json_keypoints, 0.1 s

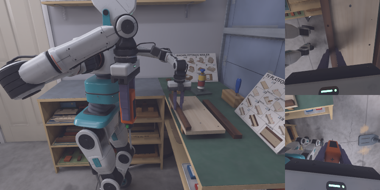R 298 -421 283, 0 0 -100, -1 -100 0, 42. L 439 95 74, 0 0 -100, 96 27 0, 25. Base. Camera 463 -907 542, -22 91 -36, 97 23 -2
{"right": {"points": [298.0, -420.7, 402.9, 298.3, -390.3, 282.8, 297.5, -452.1, 283.0]}, "left": {"points": [439.1, 95.2, 194.5, 461.0, 101.4, 74.5, 417.3, 89.0, 74.5]}, "base": [0.0, 0.0, 0.000]}

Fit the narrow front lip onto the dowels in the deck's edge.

{"right": {"points": [297.9, -420.4, 404.5, 298.2, -395.1, 284.4, 297.5, -446.8, 284.6]}, "left": {"points": [439.1, 95.2, 195.5, 467.3, 103.2, 75.5, 411.1, 87.1, 75.5]}}
